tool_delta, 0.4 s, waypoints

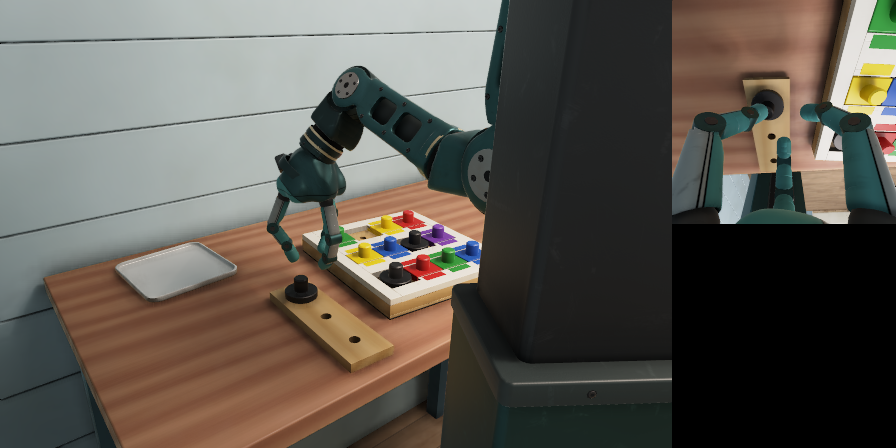R -35 329 704, 0 100 0, 100 0 5, 43, tips 0 -30 153, 26 15 152, -26 15 152. Base. Camera 411, 0 37 93, 100 0 0

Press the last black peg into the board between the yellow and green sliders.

R486480515501500500501t500500500i500500500m500500500 B500500500
